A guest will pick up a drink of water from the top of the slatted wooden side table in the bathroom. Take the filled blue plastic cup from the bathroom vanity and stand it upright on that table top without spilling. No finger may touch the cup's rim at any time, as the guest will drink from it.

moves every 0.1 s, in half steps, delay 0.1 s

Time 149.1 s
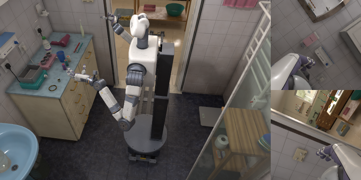C547 R435704659413483546543519588096t515488623i521606624m504606625r487607622l472604602e514772629 L394728514458488590590508544096t515512623i521394624m504394625r487393622l472396602e483788437

hold
B500498503
B500492511
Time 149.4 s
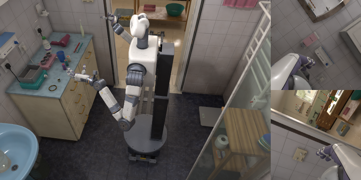C547 R435704659413483546543519588096t515488623i521606624m504606625r487607622l472604602e514772629 L394728514457488590590508544096t515512623i521394624m504394625r487393622l472396602e483788437

B500484522
B500475533
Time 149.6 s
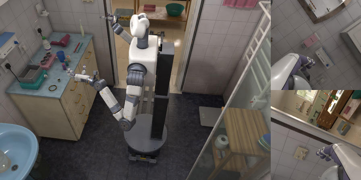C547 R430703658411483543540519590096t515488623i521606624m504606625r487607622l472604602e510772632 L395728512455488588588508547096t515512623i521394624m504394625r487393622l472396602e486788439

B499467543
B497460553
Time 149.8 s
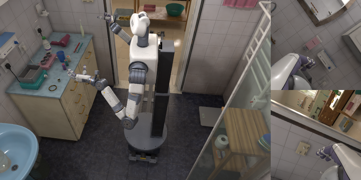C547 R423704659409483537534519592096t515488623i521606624m504606625r487607622l472604602e504772638 L396728511449488585585508552096t515512623i521394624m504394625r487393622l472396602e492788444

B495454560
B493448567
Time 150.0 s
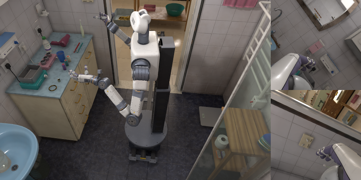C547 R415704659407483531528519594096t515488623i521606624m504606625r487607622l472604602e500772642 L399728510444488582582508557096t515512623i521394624m504394625r487393622l472396602e496788447

B490444572
B486441577
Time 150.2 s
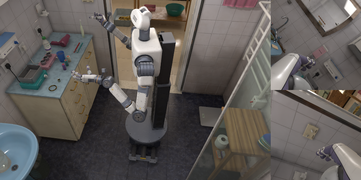C547 R401704658403483519515519597096t515488623i521606624m504606625r487607622l472604602e485772654 L405728508433488574573508568096t515512623i521394624m504394625r487393622l472396602e512788461

B482441579
B478441580
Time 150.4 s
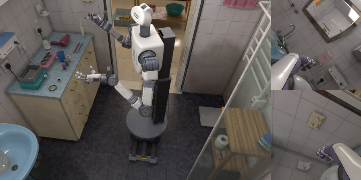C547 R393704657402483510507519598096t515488623i521606624m504606625r487607622l472604602e480772658 L410728508427488567567508574096t515512623i521394624m504394625r487393622l472396602e518788467

B475444577
B473448575
